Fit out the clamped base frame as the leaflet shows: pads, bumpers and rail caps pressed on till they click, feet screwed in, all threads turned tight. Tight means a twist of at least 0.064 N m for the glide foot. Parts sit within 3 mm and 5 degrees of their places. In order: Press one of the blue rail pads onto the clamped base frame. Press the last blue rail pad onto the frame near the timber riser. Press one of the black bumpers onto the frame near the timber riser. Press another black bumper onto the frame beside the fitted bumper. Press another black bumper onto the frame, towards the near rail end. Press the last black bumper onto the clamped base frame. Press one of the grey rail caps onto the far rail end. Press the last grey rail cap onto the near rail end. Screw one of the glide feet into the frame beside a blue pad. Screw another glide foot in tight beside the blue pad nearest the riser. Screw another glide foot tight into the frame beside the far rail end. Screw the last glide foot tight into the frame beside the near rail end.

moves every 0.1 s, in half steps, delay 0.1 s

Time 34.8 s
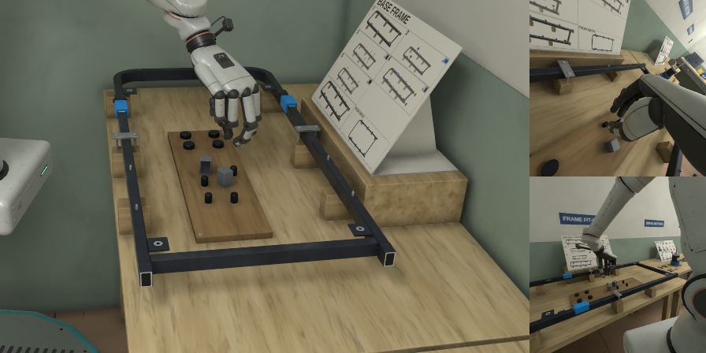C527 R493667621504600496571495430020t521546677i533587678m509588678r486557594l469555585e385552600

R498518494
R500508498
R498500498
R498498498
hold
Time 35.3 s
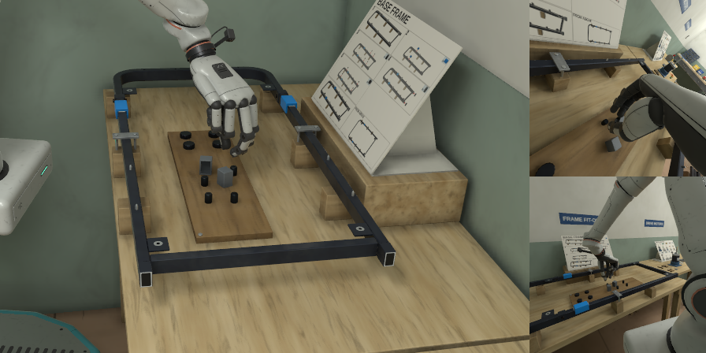C527 R492672619502600495568495427020t521546677i533587678m509588678r486557594l469555585e387553601

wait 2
R498514500
R498532500
R498542500
R498542498
R498536498502500500500
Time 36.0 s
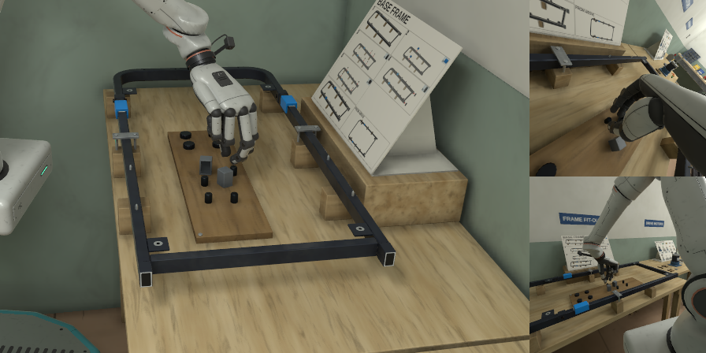C527 R492678619502600495568495427020t521546677i533587678m509588678r486557594l469555585e390555603

R498526498
R498512498
R498504498
hold
hold
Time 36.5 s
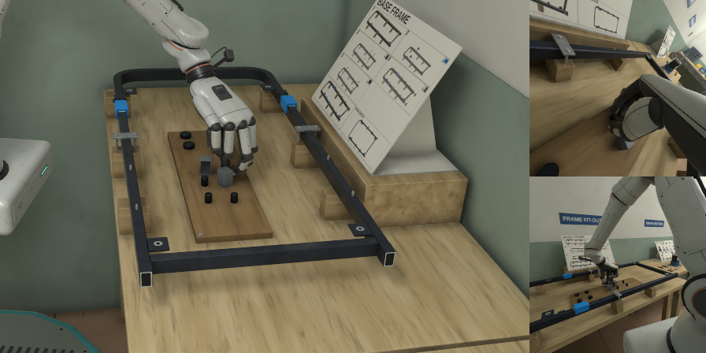C527 R492685619502600496568496427020t521546677i533587678m509588678r486557594l469555585e393556604

Rt500503500i500497500m500497500
Rt500506500i500495500m500494500
Ri500495500
Rt500505500i500495500m500494500
Rt500505500i500494500m500494500
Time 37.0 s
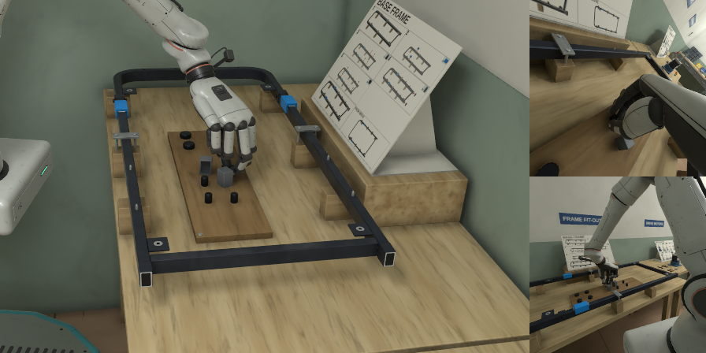C527 R492685619502600496568496427012t521550677i533584678m509583678r486557594l469555585e393556604

Rt500500499i500499500m500494500
Rt500505498i499497498m500498498r500500499l501500499
Rt501511496i499495498m499497497r500500496l501501497
Rt501513496i499495498l501501496
Rr500500496l501501496
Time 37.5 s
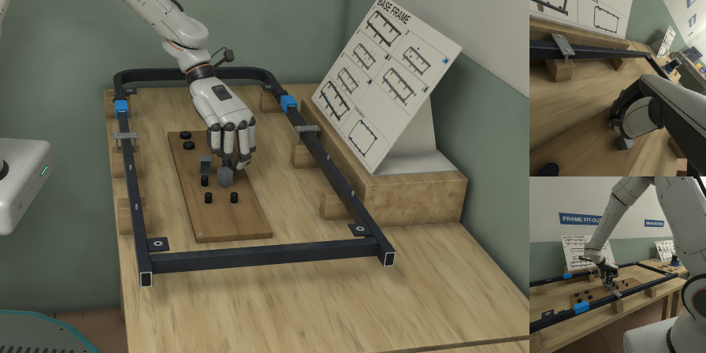C527 R492685619502600496568496427006t521552676i534581678m509579678r486557593l470556584e393556604

Ri499494498r500500496l501501496
Rr500500496
Ri498493498m500496499r500501496l500501497
R500494498t502510497m500496498r500501496l500500497
R500478498r499501496l500501497
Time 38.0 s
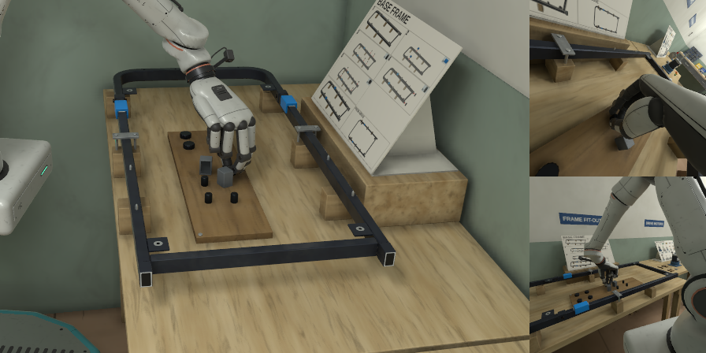C527 R492685619502600496568496427004t521554676i534581678m508578677r486557586l470557578e393556604

R502460498t502511497r499501496l500501497
R512442493500498500500i499492497l500501497
R527432488500496500500t502512497r500502498l500501498
R549432483500492500500r500502498
R565442478500490500500
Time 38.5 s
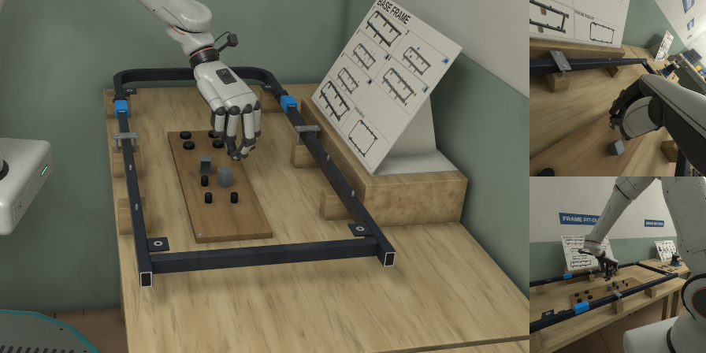C527 R495673618502600496569495428004t521554676i534580678m509578677r486559581l469559573e389554601

R574452473500490500500t502512496i498492497m500496498r499502499
R582456471500488498500t503513496m500495498
R584460470500486498500
R586464470500486498500i498491497
R588470470502486498500
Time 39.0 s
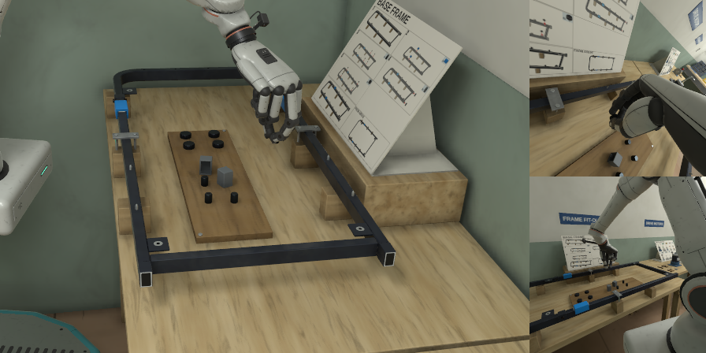C527 R516660611502600496577496436004t521554676i534581678m509578677r485561580l469560572e396557599

R586478470502488496500
R580490473500488496500
R571502477500488496500
R543516483
R517522491
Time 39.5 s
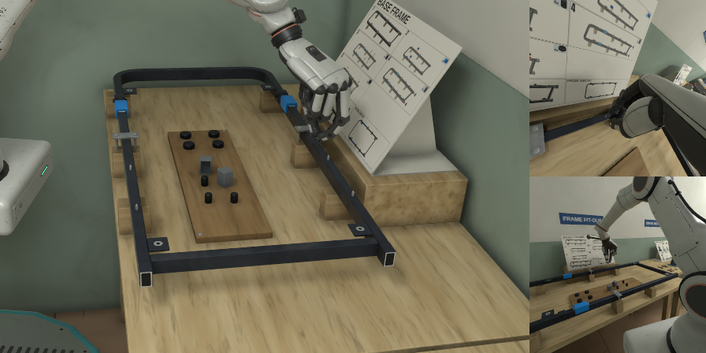C527 R539656604502600497584497446003t521554676i534581678m509578677r485561580l469560572e410565597

R504516498
R500506500500498498500
hold
R498500498500500498500
hold
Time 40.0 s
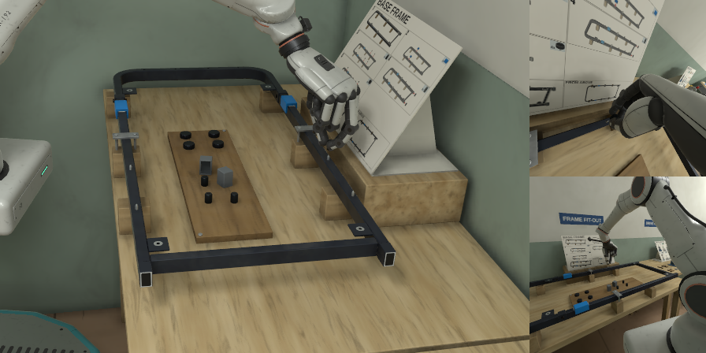C527 R542660603503600497585496447003t521554676i534581678m509578677r485561580l469560572e412566597

hold
hold
R496506502
R494514504
R496518504
R498512500502502498500
